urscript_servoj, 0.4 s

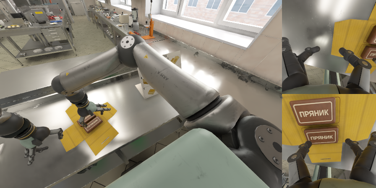R joints 106 -8 -117 78 -64 21 -113, 518 87 61, -1 0 -100, 35 -94 0, 93, tips 0 -58 146, 23 102 129, 0 53 147, -23 103 129. L joints 115 53 -128 114 -67 7 -103, 476 306 58, 0 -1 -100, 34 -94 1, 50, tips 0 36 139, 23 -100 131, 0 -32 140, -23 -97 134. Torso joints 728. Base. Camera 125 -35 604, 59 -32 -74, -48 -88 0
servoj([1.8436, -0.1372, -2.0455, 1.3610, -1.1217, 0.3749, -1.9777]) # right
rq_move(66) # right
set_thumb([0.000, -0.058, 0.146]) # right
set_index([0.023, 0.102, 0.129]) # right
set_middle([0.000, 0.053, 0.147]) # right
set_ring([-0.023, 0.103, 0.129]) # right
servoj([2.0064, 0.9178, -2.2411, 1.9834, -1.1713, 0.1153, -1.7959]) # left
rq_move(154) # left
set_thumb([0.000, 0.036, 0.139]) # left
set_index([0.023, -0.100, 0.131]) # left
set_middle([0.000, -0.032, 0.140]) # left
set_ring([-0.023, -0.097, 0.134]) # left
set_torso([0.728])
set_base([0.000, 0.000, 0.0000])

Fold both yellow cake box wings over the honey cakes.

servoj([1.8442, -0.0396, -2.0801, 1.3903, -1.0940, 0.3670, -2.0468]) # right
rq_move(106) # right
set_thumb([0.000, -0.047, 0.145]) # right
set_middle([0.000, 0.043, 0.145]) # right
set_ring([-0.023, 0.102, 0.130]) # right
servoj([1.9725, 0.8968, -2.2309, 1.9724, -1.1395, 0.1021, -1.7806]) # left
rq_move(149) # left
set_thumb([0.000, 0.036, 0.135]) # left
set_index([0.023, -0.102, 0.130]) # left
set_middle([0.000, -0.034, 0.137]) # left
set_ring([-0.023, -0.102, 0.129]) # left
